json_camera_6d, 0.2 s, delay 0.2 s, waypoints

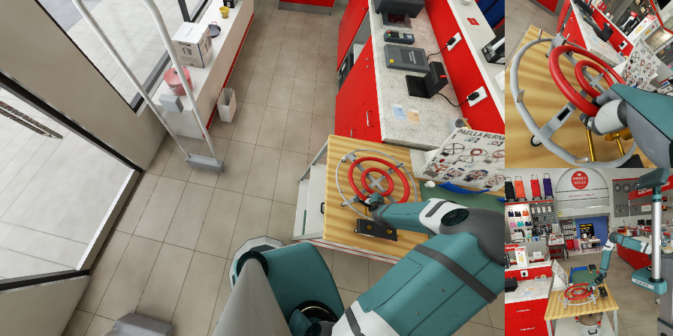R 551 173 850, -2 37 93, 77 -58 25, 0, tips 14 51 120, 22 53 125, 4 46 121. Base. Head 77 66. Camera 921, 0 -41 -91
{"arm": {"position": [0.551, 0.173, 0.850], "rotation": [-0.636, -0.722, 0.274, 0.772, -0.583, 0.255], "gripper": 0.000, "thumb": [0.014, 0.051, 0.120], "index": [0.022, 0.053, 0.125], "middle": [0.004, 0.046, 0.121]}, "base": [0.000, 0.000, 0.000], "head": [1.349, 1.149]}

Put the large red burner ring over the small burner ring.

{"arm": {"position": [0.553, 0.169, 0.846], "rotation": [-0.640, -0.717, 0.278, 0.769, -0.591, 0.246], "gripper": 0.001, "thumb": [0.014, 0.071, 0.108], "index": [0.019, 0.029, 0.112], "middle": [0.005, 0.041, 0.118]}, "base": [0.000, 0.000, -0.001], "head": [1.349, 1.149]}
